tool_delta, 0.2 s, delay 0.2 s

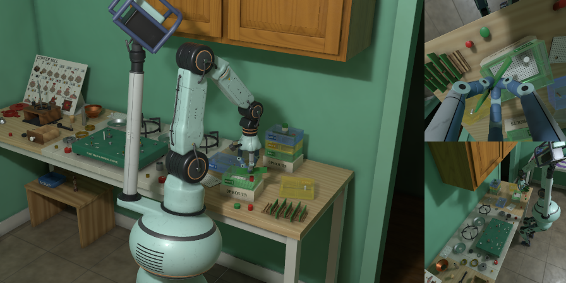R 148 979 1936, 0 100 -1, -14 1 99, 0, tips 0 -10 146, 6 4 146, -6 4 145. Base. Camera 1116, 0 41 91, 100 0 0

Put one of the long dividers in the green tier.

R526556506501502563504t500516491i483489487m516489488
